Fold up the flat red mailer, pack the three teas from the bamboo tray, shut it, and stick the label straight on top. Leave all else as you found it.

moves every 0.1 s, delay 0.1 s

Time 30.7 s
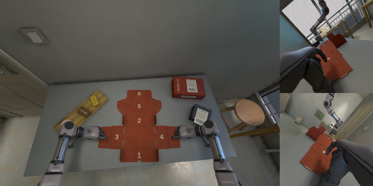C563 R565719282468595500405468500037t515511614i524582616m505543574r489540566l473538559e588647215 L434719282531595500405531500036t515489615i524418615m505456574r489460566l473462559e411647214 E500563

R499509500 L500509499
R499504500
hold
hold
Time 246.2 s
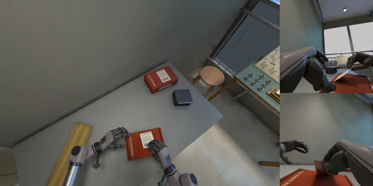C563 R516690258434549557505427568000t516541624i521552625m505555624r488563621l470555609e560636153 L485686269587547514468574441069t515495625i524411626m505410626r485411622l464413610e430647178 E500563

R501514492 L538500512512503498500
R501514493 L526500508508502499500
R501514494 L512500503
R501512495 L503500500501501500500
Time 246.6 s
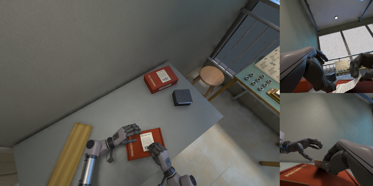C563 R516696255434549557505427568000t516541624i521552625m505555624r488563621l470555609e561637154 L498685273588544516468582452069t515495625i524411626m505410626r485411622l464413610e442650184 E500563

R500507498 L499500500
hold
R500500500
hold
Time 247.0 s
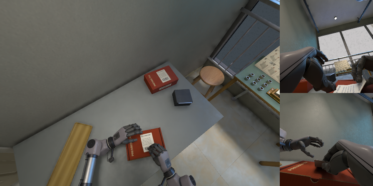C563 R516697255434549557505427568000t516541624i521552625m505555624r488563621l470555609e561638155 L498685273588544516468582453069t515495625i524411626m505410626r485411622l464413610e442650185 E500563

L501500500
L506501503
L512503506
L519504510
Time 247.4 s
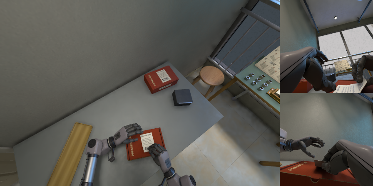C563 R516697255434549557505427568000t516541624i521552625m505555624r488563621l470555609e561638155 L500686274589544516468582453069t515495625i524411626m505410626r485411622l464413610e444650186 E500563

L523505511
L523505511
L520507510
Rt500505499m500500501 L515508508
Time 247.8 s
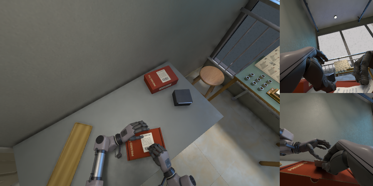C563 R516697255434549557505427568000t517541624i521552625m505555624r488563621l470555609e561638155 L510688278589543516468582453069t515495625i524411626m505410626r485411622l464413610e452651191 E500563

L511509506
L506510503
Rt500501499i500497499m500499499 L503511502
L500511501
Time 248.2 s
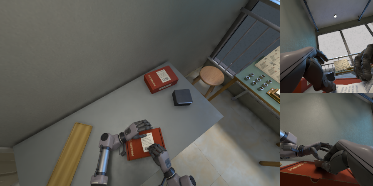C563 R516697255434549557505427568000t516541624i521552625m505556625r488563621l470555609e561638155 L513692280589543516468582453068t515494625i524411626m505410626r485411622l464413610e454651196 E500563

Rt501502499 L500510500
Rt501504499i500496499 L500508499t498506499
Rt501505499 Lt496510499
Ri500496498 Lt495514499
